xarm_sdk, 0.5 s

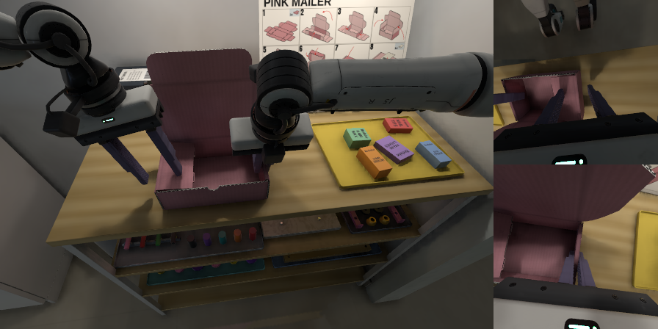R 482 -90 35, 34 -1 -94, -1 -100 0, 9. L 465 118 68, 0 -20 -98, -2 98 -20, 60. Head -8 48. Camera 148 -11 422, 66 -9 -74, -14 -99 0
right.set_servo_cartesian([482.3, -90.3, 34.9, 179.9, -19.8, -0.7])
right.set_gripper_position(59)
left.set_servo_cartesian([465.5, 118.1, 67.9, -168.7, -0.4, -179.0])
left.set_gripper_position(395)
head.move(-7.9, 48.1)

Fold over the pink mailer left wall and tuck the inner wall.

right.set_servo_cartesian([482.2, -90.0, 35.1, 180.0, -19.8, -0.6])
right.set_gripper_position(3)
left.set_servo_cartesian([464.6, 121.2, 28.7, -179.9, 7.3, -181.0])
head.move(-8.0, 48.1)
